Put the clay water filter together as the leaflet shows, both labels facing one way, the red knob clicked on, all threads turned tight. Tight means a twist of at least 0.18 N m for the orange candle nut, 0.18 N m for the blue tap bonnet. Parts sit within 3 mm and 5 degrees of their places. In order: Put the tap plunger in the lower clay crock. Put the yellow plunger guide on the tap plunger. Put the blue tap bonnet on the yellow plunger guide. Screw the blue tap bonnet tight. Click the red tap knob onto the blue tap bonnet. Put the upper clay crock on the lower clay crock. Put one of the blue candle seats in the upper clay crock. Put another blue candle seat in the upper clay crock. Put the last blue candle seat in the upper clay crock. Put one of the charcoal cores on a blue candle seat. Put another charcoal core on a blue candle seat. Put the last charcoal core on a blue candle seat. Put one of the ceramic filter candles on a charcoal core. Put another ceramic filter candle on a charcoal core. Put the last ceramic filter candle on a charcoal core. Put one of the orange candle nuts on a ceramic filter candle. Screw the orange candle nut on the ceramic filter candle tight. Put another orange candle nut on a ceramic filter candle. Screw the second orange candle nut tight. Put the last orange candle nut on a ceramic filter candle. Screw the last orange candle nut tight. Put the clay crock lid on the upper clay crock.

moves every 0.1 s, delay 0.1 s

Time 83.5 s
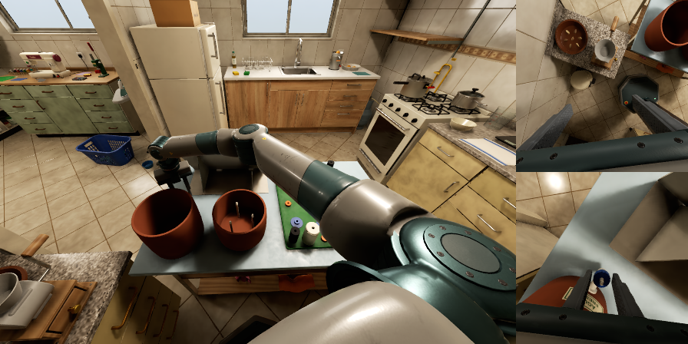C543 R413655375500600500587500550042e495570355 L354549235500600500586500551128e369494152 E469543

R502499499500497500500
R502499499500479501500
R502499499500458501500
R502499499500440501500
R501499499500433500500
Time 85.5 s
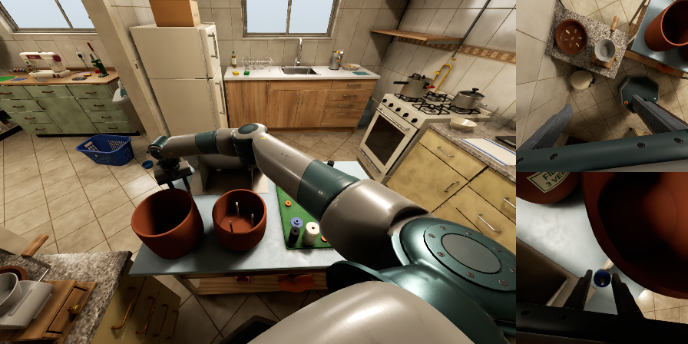C543 R413655375500600499415500448042e494569355 L354549235500600500586500551128e369494152 E469543

hold
R502499500
hold
R502499499500500500460
R502499499500500500460
R501499499500500500462
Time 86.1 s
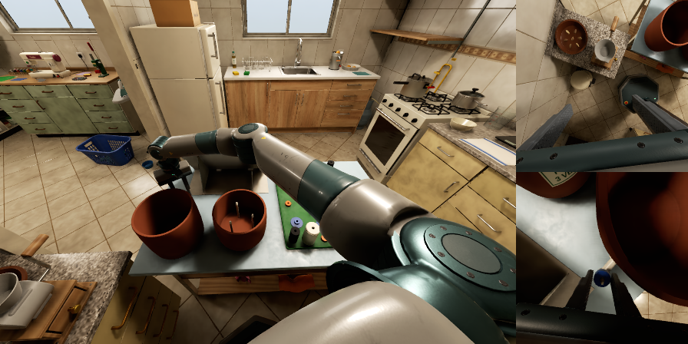C543 R413655375500600500417500444033e494569355 L354549235500600500586500551128e369494152 E469543

hold
R502499499500510500500
R501499499500531500500
R501499499500552500500
R501499499500564500500
R501499499500568500500
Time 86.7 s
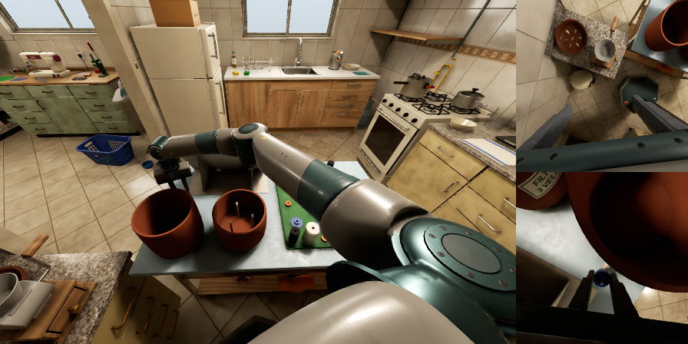C543 R413655375500600500405500468033e494569355 L354549235500600500586500551128e369494152 E469543

R501499499500569500500
R501499499500570500500
R501499499499570500500
R501499499499570500500
R501499499499570500500
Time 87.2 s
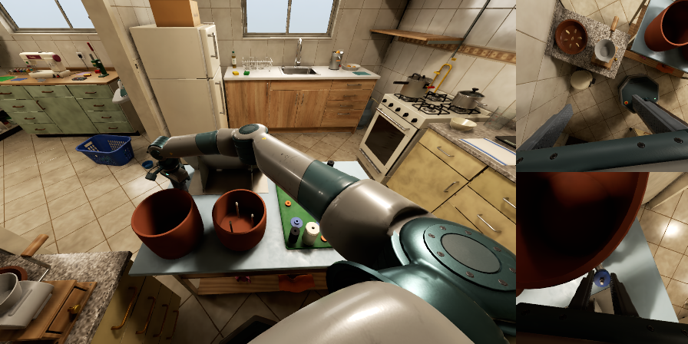C543 R413655375500600500421500562033e494570355 L354549235500600500586500551128e368494152 E469543

R501499499500570500500
R500499500500570500500
R500499500500569500500
R500499500500569500500
R500499500500570500500e496500497
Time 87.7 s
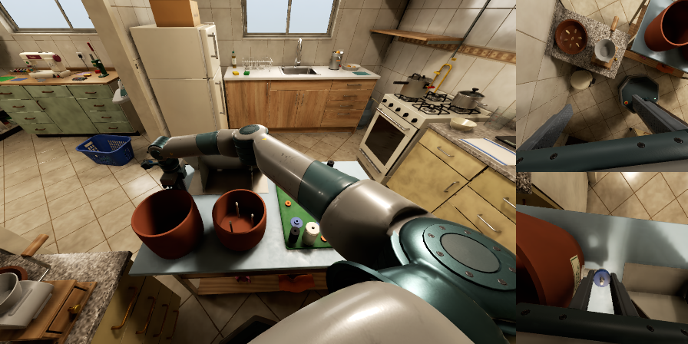C543 R413655375500600500510500600033e494570355 L354549235500600500586500551128e368494152 E469543

R500499500500570500500
R500499500500560500500
R500499500500539500500
hold
hold
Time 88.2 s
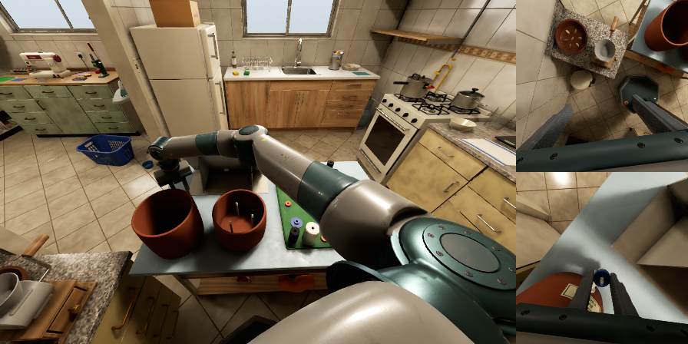C543 R413656375500600500584500555033e494570355 L354549235500600500586500551128e368495152 E469543

hold
hold
R501499500500500500500
hold
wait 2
R501499500500500500510
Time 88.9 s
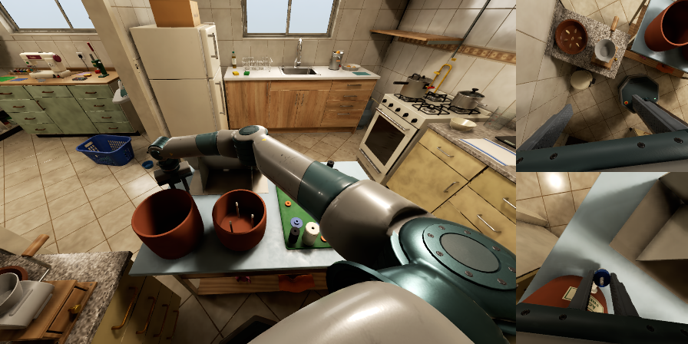C543 R413656375500600499587500550033e494571355 L354549235500600500586500551128e368495152 E469543

R501499500500499500509
hold
R502499499500483501500
R502498500500461501500
R502498500500441501500
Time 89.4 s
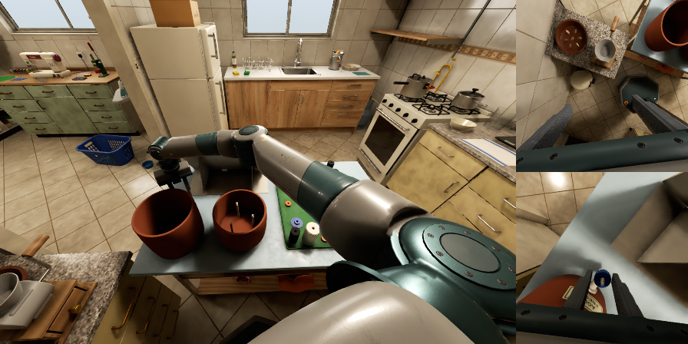C543 R413656375500600499582500558042e495571355 L354549235500600500586500551128e369495152 E469543

R501498500501431501500
R501499499501429501500
R501499500500428500500
R502499499500428500500
R501499499500428500500
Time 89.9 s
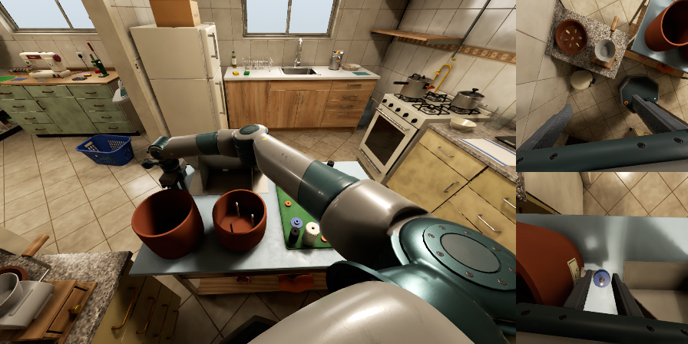C543 R413656375500600500498500600042e495570355 L354549235500600500586500551128e369495152 E469543

R502499499500428501500
R502499500500428500500
R502499500500428500500
R502499500500428500500
R501499499500428500500
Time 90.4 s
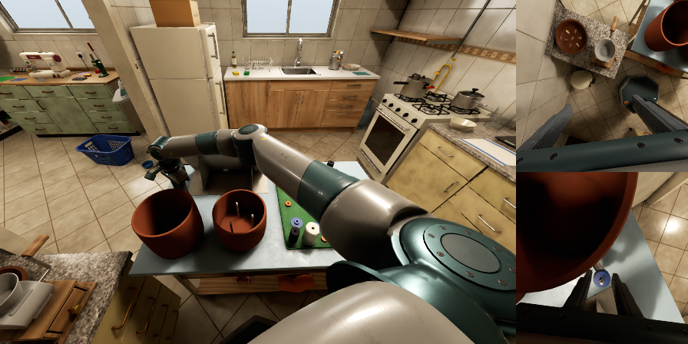C543 R413656375500600499413500549042e494570355 L354549235500600500586500551128e368495152 E469543

R501499499500428501500
R501499499500432501500
R502499500500451500500
R502499500500473500500
hold
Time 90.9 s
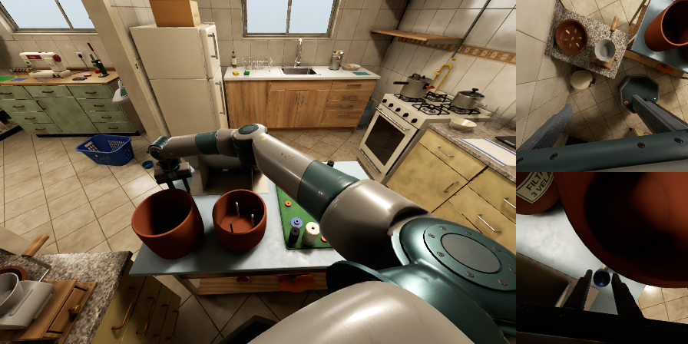C543 R413656375500600499408500462042e494570355 L354549235500600500586500551128e368495152 E469543

hold
hold
hold
R502499499500500500460
R502499499500500500460
R501499499500500500467
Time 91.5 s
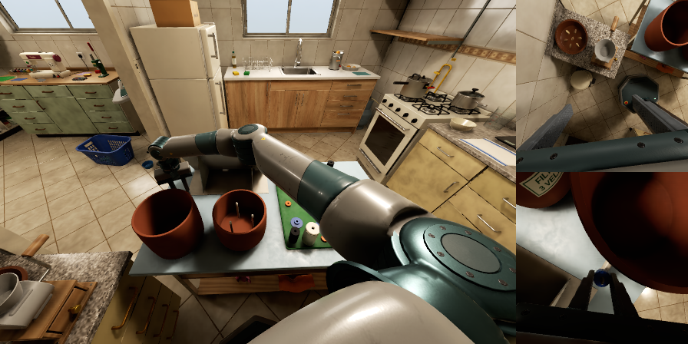C543 R413656375500600499409500458033e494570355 L354549235500600500586500551128e368495152 E469543

hold
R502499499500513500500
R502499499500535500500
R502499499500555500500
R502499499500566500500
R501499499500570500500
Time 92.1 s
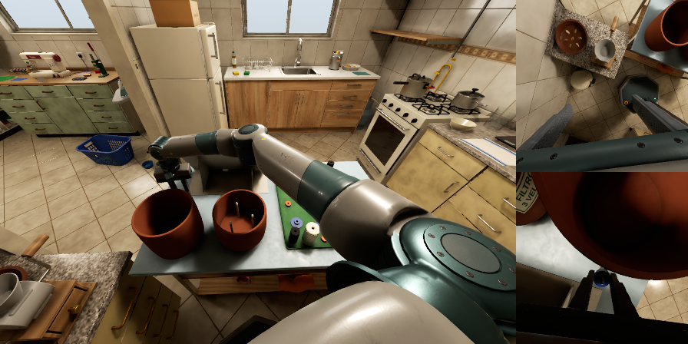C543 R413656375500600499401500487033e494570355 L354549235500600500586500551128e369495152 E469543

R501499499500572500500
R501499499500572500500
R501499499500572500500
R501499499500572500500
R501499500499572500500
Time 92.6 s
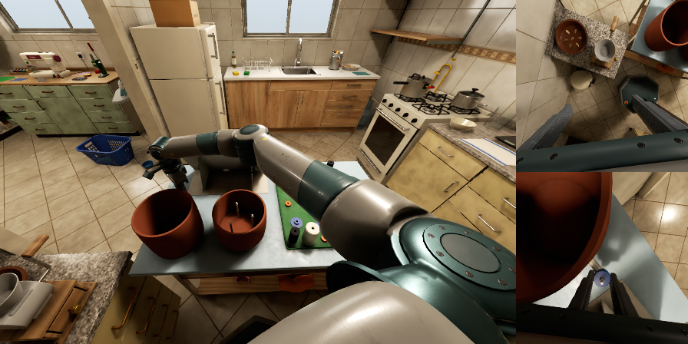C543 R413656375499600500437500578033e495570355 L354549235500600500586500551128e368495152 E469543

R501499500499572500500
R501499500499572500500
R501499500499572500500
R501499500499572500500
R501499500500571500500
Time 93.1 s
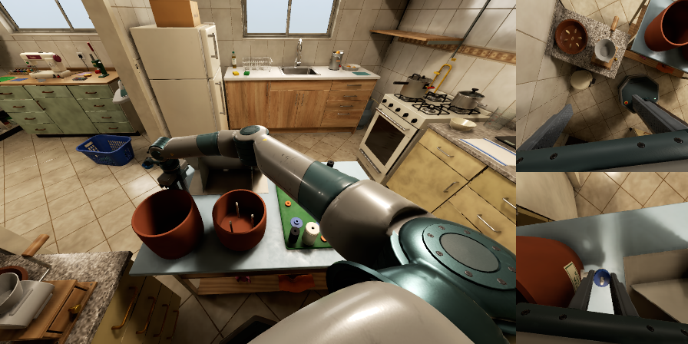C543 R413656375500600500534500594033e495571355 L354549235500600500586500551128e368495152 E469543

R501499500500554500500
R501499500500532500500
hold
hold
hold
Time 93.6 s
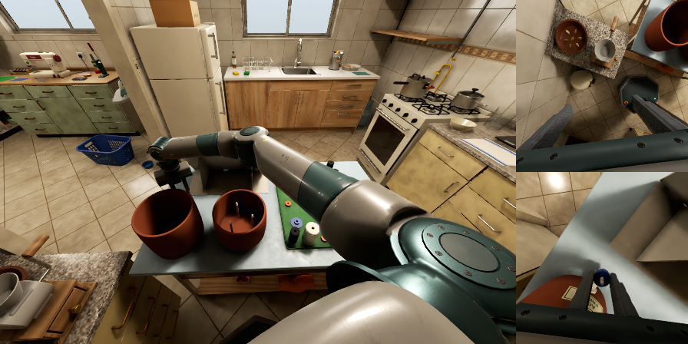C543 R413656375500600500586500551033e495571355 L354549235500600500586500551128e368495152 E469543

hold
R501499501500499500510
R501499501500499500509
hold
R502499499
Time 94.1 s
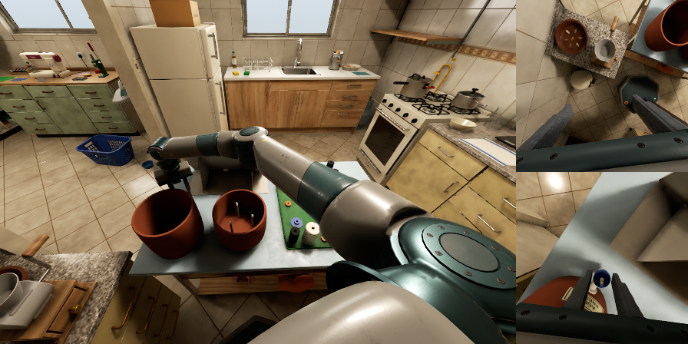C543 R413656375500600500586500551042e495571355 L354549235500600500586500551128e368495152 E469543

R502498499500492500500
R502498499500471501500
R502498500500450501500
R502499500500437501500
R501499500500432500500
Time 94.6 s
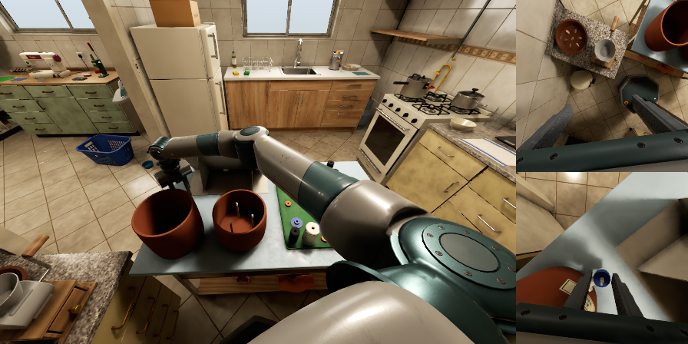C543 R413656375500600500563500577042e495571355 L354549235500600500586500551128e368495152 E469543

R501499499500431500500
R501499499500430500500
R502499499500430500500
R502499499500430501500
R501499499500431501500
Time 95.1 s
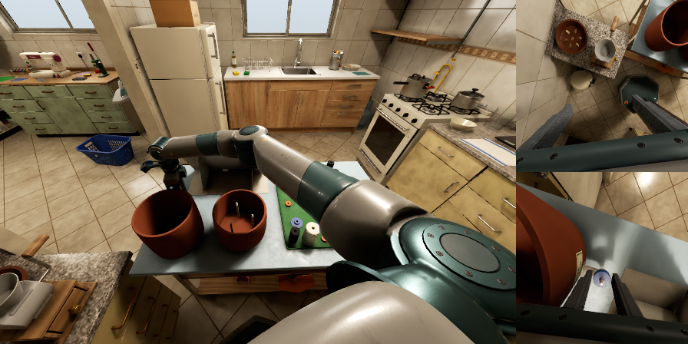C543 R413656375500600500470500595042e495571355 L354549235500600500586500551128e369495152 E469543

R501499500500431501500
R501499500500431500500
R501499500500430500500
R502499499500430500500
R502499499500430500500
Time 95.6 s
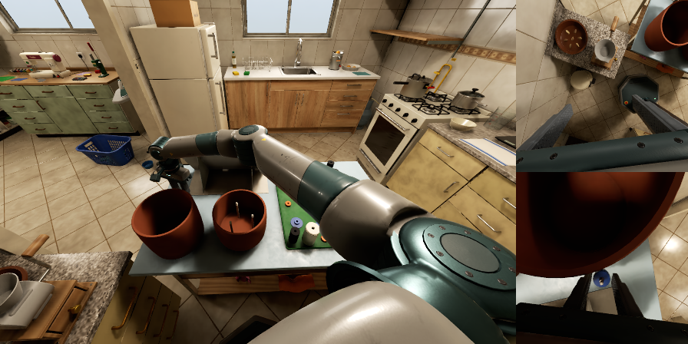C543 R413656375500600499403500526042e494570355 L354549235500600500586500551128e369495152 E469543

R502499499500431500500
R502499500500439500500
R502499500500459500500
hold
hold
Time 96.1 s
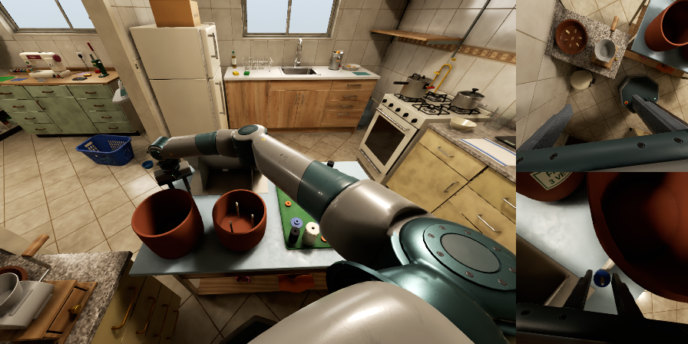C543 R413656375501600499416500446042e494570355 L354549235500600500586500551128e369495152 E469543

hold
hold
R501498499500500501460
R501498499500500501460
R501499499500500500465
hold
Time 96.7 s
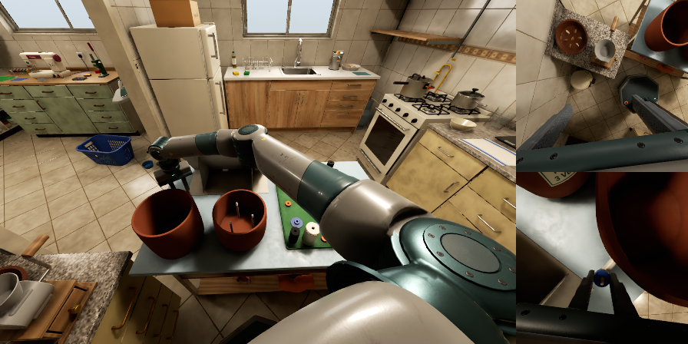C543 R413656375500600499417500444033e494570355 L354549235500600500586500551128e369495152 E469543

R502499500500502500500
R502499500500519500500
R502499500500541500500
R502499499500559500500
R502499499500568500500
